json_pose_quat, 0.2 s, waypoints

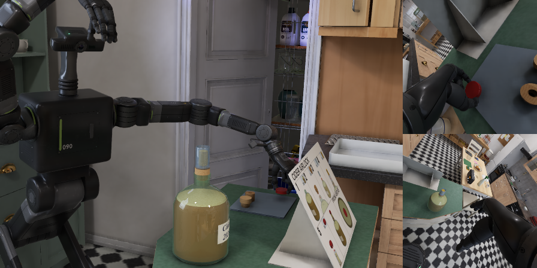R 363 -65 600, 0 0 -100, 100 0 0, 96, tips 15 -12 123, 21 106 124, 4 106 125, -13 107 122, -28 104 102. L 504 623 48, 0 0 -100, -100 2 0, 27, tips 15 -17 124, 15 -74 125, 7 -44 68, -10 -40 60, -21 -40 55. Base. Camera 1549 -791 627, -71 67 -21, 68 73 2
{"right": {"position": [0.363, -0.065, 0.600], "rotation": [0.000, -0.706, -0.708, 0.000], "gripper": 0.096, "thumb": [0.015, -0.012, 0.123], "index": [0.021, 0.106, 0.124], "middle": [0.004, 0.106, 0.125], "ring": [-0.013, 0.107, 0.122], "little": [-0.028, 0.104, 0.102]}, "left": {"position": [0.504, 0.623, 0.048], "rotation": [0.001, 0.700, -0.715, 0.000], "gripper": 0.027, "thumb": [0.015, -0.017, 0.124], "index": [0.015, -0.074, 0.125], "middle": [0.007, -0.044, 0.068], "ring": [-0.010, -0.040, 0.060], "little": [-0.021, -0.040, 0.055]}, "base": [0.000, 0.000, 0.000]}

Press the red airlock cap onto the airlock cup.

{"left": {"position": [0.504, 0.622, 0.058], "rotation": [0.001, 0.699, -0.715, -0.001], "gripper": 0.012, "thumb": [0.016, -0.029, 0.122], "index": [0.016, -0.062, 0.123], "middle": [0.007, -0.044, 0.065], "ring": [-0.010, -0.041, 0.057], "little": [-0.021, -0.040, 0.053]}}
